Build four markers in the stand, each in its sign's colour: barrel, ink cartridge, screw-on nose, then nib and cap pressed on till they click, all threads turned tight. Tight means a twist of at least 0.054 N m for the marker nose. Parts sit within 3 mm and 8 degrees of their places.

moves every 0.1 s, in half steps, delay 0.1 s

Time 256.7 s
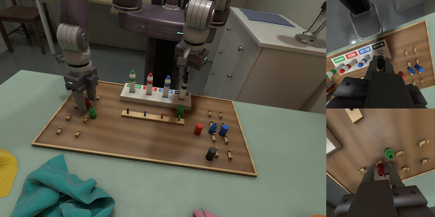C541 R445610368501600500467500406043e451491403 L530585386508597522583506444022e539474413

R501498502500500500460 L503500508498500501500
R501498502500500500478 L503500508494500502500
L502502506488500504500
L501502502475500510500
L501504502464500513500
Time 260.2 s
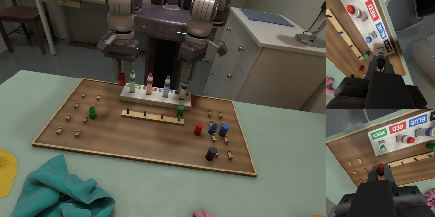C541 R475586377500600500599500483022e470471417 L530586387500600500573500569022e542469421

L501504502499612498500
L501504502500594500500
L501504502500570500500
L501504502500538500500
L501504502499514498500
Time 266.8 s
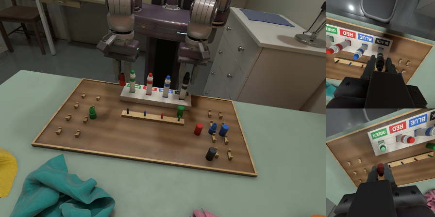C541 R475586377500600500599500483022e470471417 L531588387500600500600500504032e542470420

L500498503500390500500
L501498502500384500500
L501498502500384500500
L500498503500384500500
L498498501500384500500
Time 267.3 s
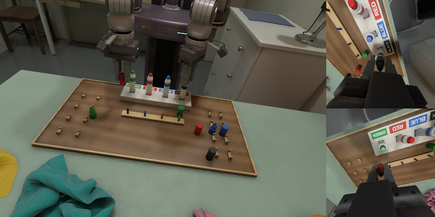C541 R475586377500600500599500483022e470471417 L531588387500600500549500587032e542469420

L498498501500384500500
L501498502500384500500
L501498502500384500500
L500500503500384500500
L500500503500384500500
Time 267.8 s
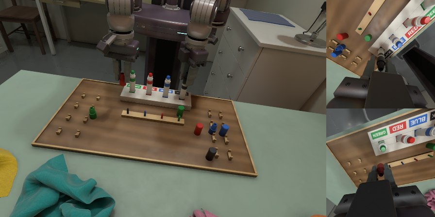C541 R475586377500600500599500483022e470471417 L531588387500600500444500583032e542469420

L500498503500384500500
L501498502500382500500
L501498502500382500500
L500498503498384501500
L498498501498384501500
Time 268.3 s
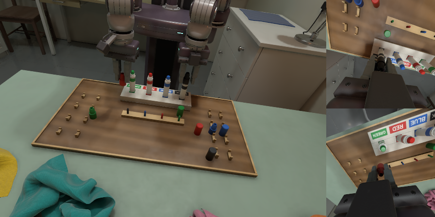C541 R475586377500600500599500483022e470471417 L531588387500600500401500486032e542469420

L498498501500384500500
L501498502500388500500
L501500502500406500500
L500500503500430500484
L500498503500460500500
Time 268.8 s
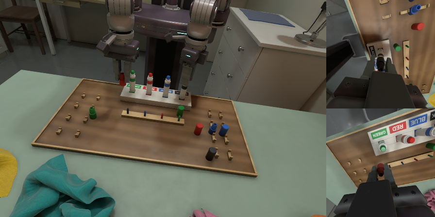C541 R475586377500600500599500483022e470471417 L531588387500600500462500408032e542469420

L500498503500490500500
L501498502500530500500
L501498502500568500500
L500498503500594500500
L500498503500608500490
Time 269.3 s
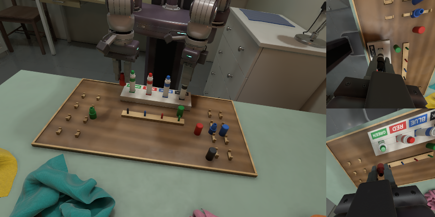C541 R475586377500600500599500483022e470471417 L531588387500600500455500411022e542469420

L501500502500614500500
L501500502500616500500
L500498503500618500500
L500498503499618498500
L501500502500616497500
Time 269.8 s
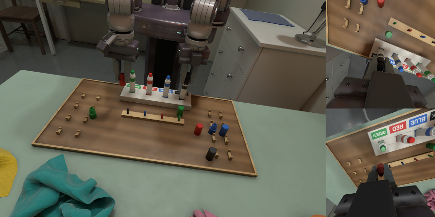C541 R475586377500600500599500483022e470471417 L530588387500600500400500498022e542469420

L501500502502616499500
L501498502502616499500
L502498503499616498500
L502500503499616498500
L501500502499618498500
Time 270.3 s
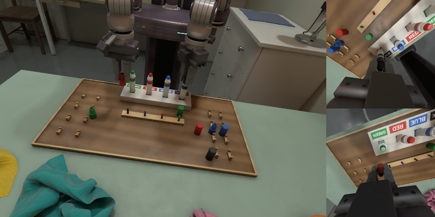C541 R475586377500600500599500483022e470471417 L530588387500600500454500589022e542469420

L501498502499618498500
L501500502499616498500
L501500502499616498500
L501500502499616498500
L501500502500616500500
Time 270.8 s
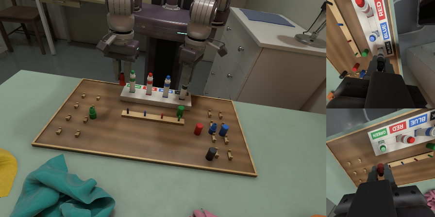C541 R475586377500600500599500483022e470471417 L530588387500600500559500581022e542470420

L501498502500612500500
L501498502499594498500
L501500502499570498500
L501500502500538500500
L501498502500512500500
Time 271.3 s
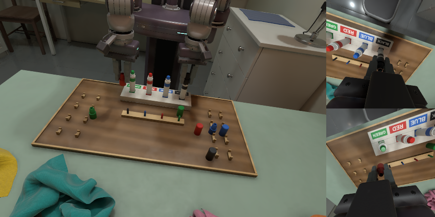C541 R475586377500600500599500483022e470471417 L530588387500600500600500501022e542470420

hold
hold
L501498502499502498510
L501498502499500498500
L501498502500470500500
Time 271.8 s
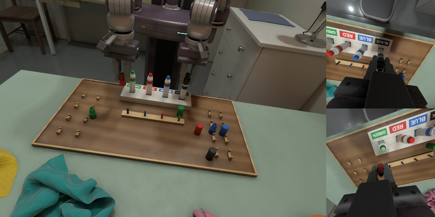C541 R475586377500600500599500483022e470471417 L530588387500600500600500494032e542469420

L500500500500434500500
L500500500500408500500
L500498503500392500500
L500498503500386500500
L500498503500386500500
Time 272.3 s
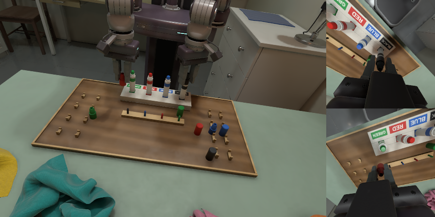C541 R475586377500600500599500483022e470471417 L531588387500600500583500556032e542470420

L501498502500386500500
L501498502500384500500
L500498503500384500500
L500498503500386500500
L500498503500386500500
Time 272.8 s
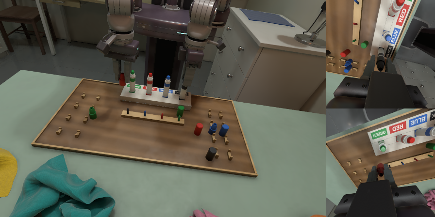C541 R475586377500600500599500483022e470471417 L531588387500600500487500599032e542470420

L500498500500386500500
L500498500500386500500
L500500503500384500500
L500500503498384501500
L500498503498386501500
